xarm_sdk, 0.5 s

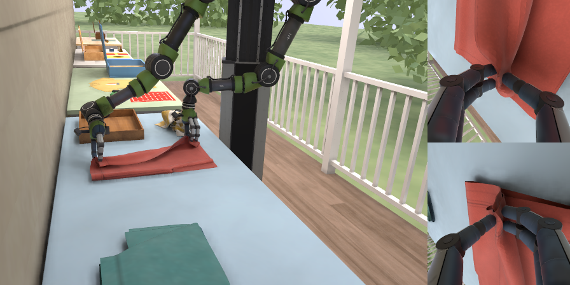R 500 -564 44, 60 23 -77, -64 -44 -63, 7, tips 0 -12 144, 12 12 145, -12 12 146. L 236 -236 49, 62 24 -75, -60 -47 -65, 5, tips 0 13 143, 12 -9 146, -12 -10 145. Base. Camera 1794 -94 598, -94 -3 -34, -4 100 4
right.set_servo_cartesian([500.0, -564.3, 44.2, -140.6, -6.4, -60.9])
right.set_gripper_position(47)
right.move_thumb(0.0, -11.8, 144.0)
right.move_index(11.5, 12.4, 145.3)
right.move_middle(-11.5, 12.1, 145.7)
left.set_servo_cartesian([235.6, -235.9, 48.9, -139.1, -8.6, -58.9])
left.set_gripper_position(36)
left.move_thumb(0.0, 12.8, 142.9)
left.move_index(11.5, -9.0, 145.7)
left.move_middle(-11.5, -10.3, 145.1)
base.move(0.0, 0.0, 0.0)

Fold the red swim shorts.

right.set_servo_cartesian([497.0, -565.2, 51.3, -140.6, -6.4, -60.9])
right.set_gripper_position(326)
right.move_thumb(0.0, -33.9, 145.0)
right.move_index(11.5, 32.3, 146.3)
right.move_middle(-11.5, 31.6, 146.2)
left.set_servo_cartesian([231.9, -236.8, 55.4, -139.1, -8.5, -59.0])
left.set_gripper_position(326)
left.move_thumb(0.0, 33.4, 144.9)
left.move_index(11.5, -31.9, 146.2)
left.move_middle(-11.5, -32.2, 145.9)
base.move(0.0, -0.1, 0.0)
